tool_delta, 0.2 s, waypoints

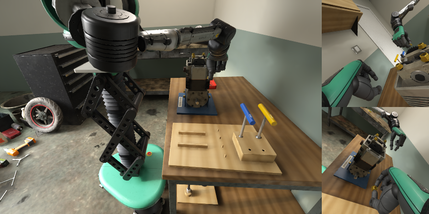R 195 239 612, 2 100 3, 30 -4 95, 3, tips 17 33 106, 18 59 109, 6 43 71, -10 41 62, -21 40 56. L 303 198 868, 26 81 -53, -31 59 75, 7, tips 15 -32 124, 15 -62 125, 6 -44 74, -10 -40 66, -22 -39 60. Base. Camera 1242, -3 51 86, 100 6 0

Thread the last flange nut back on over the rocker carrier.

R526580442500500494498t500501499i500498499m500500501r500500502l500500501 L500499500500500500499t500500500i500500500m500500499r500500500l501500500 B500500500
